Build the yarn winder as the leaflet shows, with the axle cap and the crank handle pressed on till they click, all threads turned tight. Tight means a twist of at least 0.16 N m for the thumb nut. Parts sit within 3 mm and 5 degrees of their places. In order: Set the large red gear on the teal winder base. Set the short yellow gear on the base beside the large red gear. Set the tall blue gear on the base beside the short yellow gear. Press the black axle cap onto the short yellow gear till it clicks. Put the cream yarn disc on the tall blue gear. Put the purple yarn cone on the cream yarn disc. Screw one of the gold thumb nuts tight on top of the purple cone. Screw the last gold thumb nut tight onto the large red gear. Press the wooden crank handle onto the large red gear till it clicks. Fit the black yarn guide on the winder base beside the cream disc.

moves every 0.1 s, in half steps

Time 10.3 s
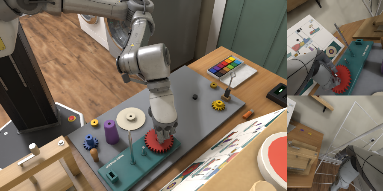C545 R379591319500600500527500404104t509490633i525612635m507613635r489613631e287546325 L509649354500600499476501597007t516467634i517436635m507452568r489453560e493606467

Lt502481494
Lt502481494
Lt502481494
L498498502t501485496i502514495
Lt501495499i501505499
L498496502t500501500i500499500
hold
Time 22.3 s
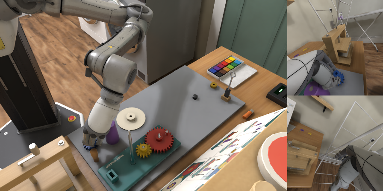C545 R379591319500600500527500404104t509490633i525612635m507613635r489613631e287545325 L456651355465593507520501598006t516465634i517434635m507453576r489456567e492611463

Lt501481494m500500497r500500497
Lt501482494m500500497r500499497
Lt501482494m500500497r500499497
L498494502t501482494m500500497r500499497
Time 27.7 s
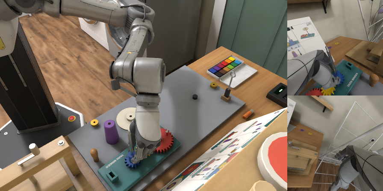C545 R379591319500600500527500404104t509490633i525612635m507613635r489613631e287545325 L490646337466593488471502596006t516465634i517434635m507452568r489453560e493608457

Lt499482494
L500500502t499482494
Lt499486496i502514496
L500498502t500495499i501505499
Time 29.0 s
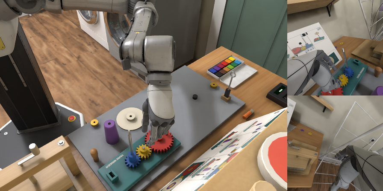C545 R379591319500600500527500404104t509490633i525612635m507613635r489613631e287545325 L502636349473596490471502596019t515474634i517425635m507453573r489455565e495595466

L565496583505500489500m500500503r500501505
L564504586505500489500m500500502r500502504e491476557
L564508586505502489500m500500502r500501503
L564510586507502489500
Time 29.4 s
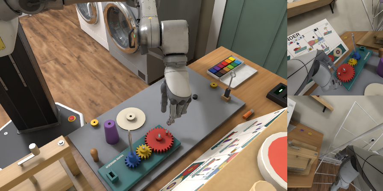C545 R379591319500600500527500404104t509490633i525612635m507613635r489613631e286545325 L516637367482598492472503596020t514474634i516424635m507453577r489457571e493589480

L563512586507500489500m500500502
L563516586505500489500m500500502
L563518586505500489500
L561520586507500489500m499500502
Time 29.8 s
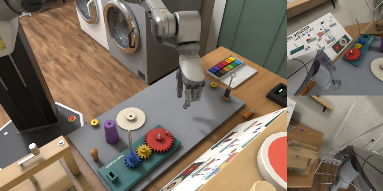C545 R379591319500600500527500404104t509490633i525612635m507613635r489613631e286545325 L531640385489599495472502596020t514474634i516424635m507453579r489456571e489590491

L561526586507500489500
L558530581505500487500
L543532563505500487500
L526528541505500489500
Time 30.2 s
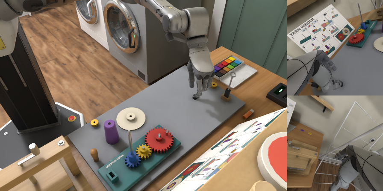C545 R379591319500600500527500404104t509490633i525612635m507613635r489613631e286546325 L543647402498600498473501596020t514474634i516424635m506453580r489456571e486594497

L512516519
hold
L498498502
hold
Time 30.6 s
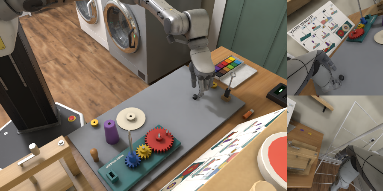C545 R379591319500600500527500404104t509490633i525612635m507613635r489613631e286546325 L545649404500600499473501596020t514474634i516424635m506453580r489456571e485595498

L498502502t500499500i500501500
L496520501500502500500t501495500i500505500
L496536501
L496532501t501496500i500505500
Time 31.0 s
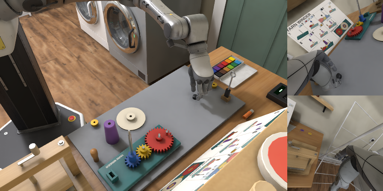C545 R379591319500600500527500404104t509490633i525612635m507613635r489613631e286546325 L544654404500600500473500596015t515471634i516427635m506453580r489456571e485597498

L497520503t500496500i500505500
L498508502i500505500
Lt500497500i500505500
L498498502502500500500t501497500i501505500
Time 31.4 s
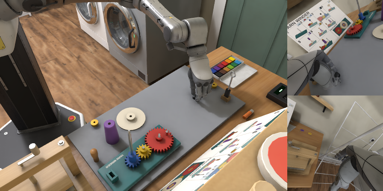C545 R379591319500600500527500404104t509490633i525612635m507613635r489613631e286545325 L544656404500600500473501596008t516467634i516431636m506453580r489456571e485599498

Lt501496500i501506500
Li501507499
Lt500501500i500504499
Lt500493498i501510497m500500499r500500499
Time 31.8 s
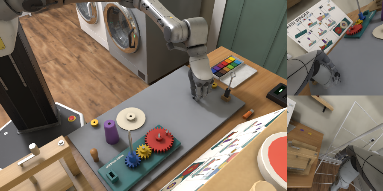C545 R379591319500600500527500404104t509490633i525612635m507613635r489613631e286546325 L544656404500600500473500596006t516466634i517434636m506453580r489456571e485598497

Lt501485495i502516494m500500496r500500497
Lt502479493i504520492
Lt502480493m500500497r500500497
Lt501480493i503519493m500500497r500500497
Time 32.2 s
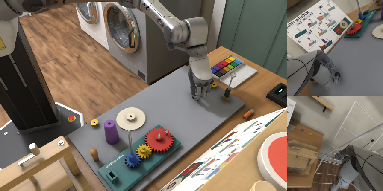C545 R379591319500600500527500404104t509490633i525612635m507613635r489613631e287545325 L544657404500600500473500596004t516464634i519436635m506453576r489456568e485598497

Lt502480493m500500497r500500497
Lt502481493m500500497r500500497
L498498502t502480493m500500497r500499497
Lt502481494m500500497r500499497
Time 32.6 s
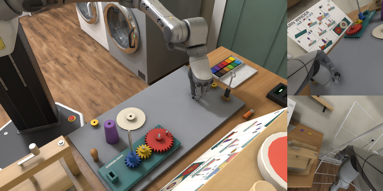C545 R379591319500600500527500404104t509490633i525612635m507613635r489613631e286546325 L544656404500600500473500596004t516464634i517436635m507452573r489456564e485598497

L498496502t502481494m500500497r500499497
L495480497t502481494m500500497
L488462489t502481493m500500497r500499498e507476495
L470450469500498500500t502481493m500499497
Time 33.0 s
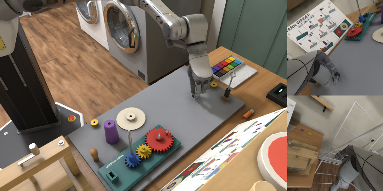C545 R379591319500600500527500404104t509490633i525612635m507613635r489613631e286545325 L543652402500600500473500596004t516464634i517436635m507452569r489455561e485596498

L452446448500496500500t502481493r500498499
L443454434t502481493
L439464427500498500500t502481493
L437472424500498500500t502481493
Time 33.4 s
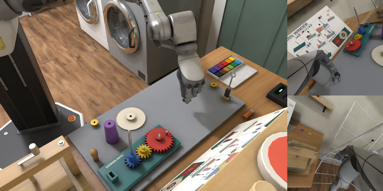C545 R379591319500600500527500404104t509490633i525612635m507613635r489613631e286545325 L532644390500600501471499596004t516464634i517436636m507451568r489453560e488590493

L437474426498496500500t502481494
L437478426t502481494
L435482426498498500500t501481493
L435484424t502481493
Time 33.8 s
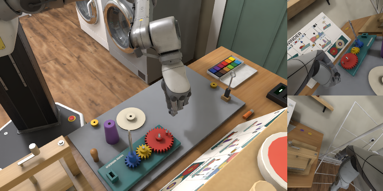C545 R379591319500600500527500404104t509490633i525612635m507613635r489613631e287545325 L518639371501600501469499595004t516464634i517436636m507451567r489453560e492587483

L435486424498498502500t501481493
L435488424498496502500t501481493
L435492424t501481493
L433498423498498500500t501481493
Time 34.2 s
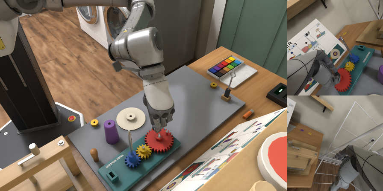C545 R379591319500600500527500404104t509490633i525612635m507613635r489613631e287545325 L504638354500600501467499594004t516464634i517436636m507451567r489453560e496591468

L438504429498498500500t501481493
L456516451498498500500t501481493
L477524476498498500500t501481493
L491518494t501481493
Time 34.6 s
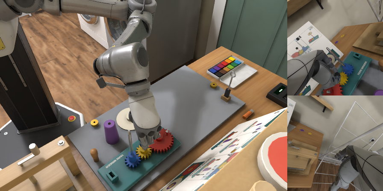C545 R379591319500600500527500404104t509490633i525612635m507613635r489613631e287545325 L497642344500600501465499594004t516464634i517436636m507451567r489453560e495600457

Lt501481493
Lt501481493
L498498502t501481493
Lt501481493
L500500502t501481493
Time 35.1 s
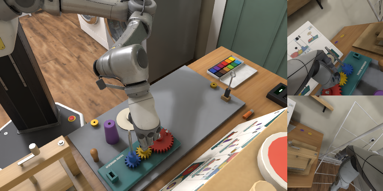C545 R379591319500600500527500404104t509490633i525612635m507613635r489613631e287545325 L497643344500600500465500594004t516464634i517436636m507451567r489453560e495601456

L502504502t501481493
L502506500t501481493i504520492
L500506500t501481493
L498506502t501481493
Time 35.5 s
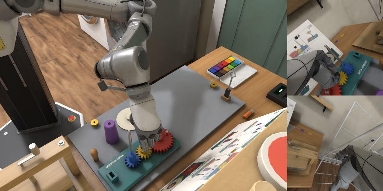C545 R379591319500600500527500404104t509490633i525612635m507613635r489613631e287545325 L497644344500600500465500594004t516464634i518436636m507451567r489453560e495602456

L495506503t501481493
Lt501481493
L498500502t501481494
Lt501481494
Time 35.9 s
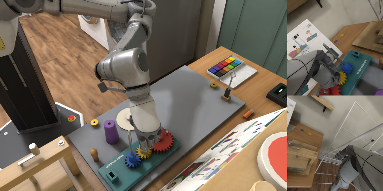C545 R379591319500600500527500404104t509490633i525612635m507613635r489613631e287545325 L497645344500600500465500594004t516464634i519436636m507451567r489453560e495603457

Lt501481493
Lt502477492i502523491
L498500502t503473489i503527488
L498502502t503472488i504528487
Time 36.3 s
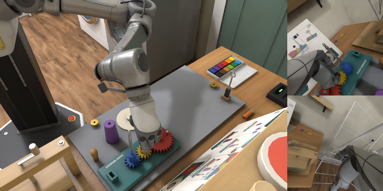C545 R379591319500600500527500404104t509490633i525612635m507613635r489613631e287545325 L497646344500600500465500594004t516464634i517436636m507451567r489453560e495603457

L498504502t503472488
L498506502t503472488
L498510502t503472488
Lt503473489
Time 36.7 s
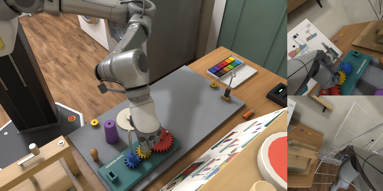C545 R379591319500600500527500404104t509490633i525612635m507613635r489613631e287545325 L497646344500600500465500594003t516463634i517436635m507451567r489453560e495604457

L500506502t503473489
L498500502t503473489
L498500502t503472488
Lt503472488
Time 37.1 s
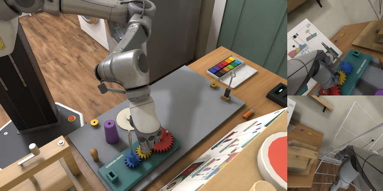C545 R379591319500600500527500404104t509490633i525612635m507613635r489613631e287545325 L497646344500600500465500594004t516463634i517436635m507451567r489453560e495604457

Lt503472488
Lt503472488
Lt502479492i504522491
L498500502t501493498i501508498
Lt500501500i499500500
Li499499500
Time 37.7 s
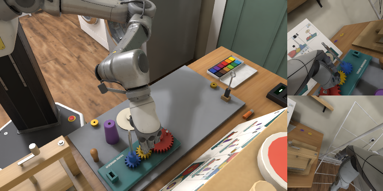C545 R379591319500600500527500404104t509490633i525612635m507613635r489613631e287545325 L497646344500600500465500594006t516465634i517435636m507451567r489453560e495604457

Li500499500
Lt500500499
Lt500502500i499497500
Lt499506500i499493499m500501503r500501503
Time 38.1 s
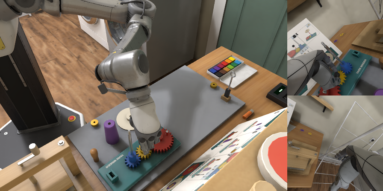C545 R379591319500600500527500404104t509490633i525612635m507613635r489613631e287545325 L497646344500600500465500594009t516467634i517432636m507451567r489453560e495604457

L498496502t498510500i499489499m500501505r500503506
Lt498511500i499489499m500501509r500503507
Lt499510500i500490500r500502507
Lm500500506r500501505
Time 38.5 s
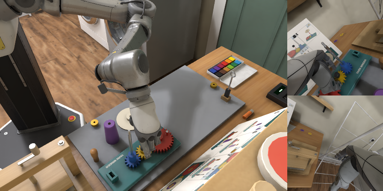C545 R379591319500600500527500404104t509490633i525612635m507613635r489613631e287545325 L497646344500600500465500594027t514479634i516419635m507453576r489456569e495604457

Lm500500504
hold
Lr500500501
Lm500500501
L498494502
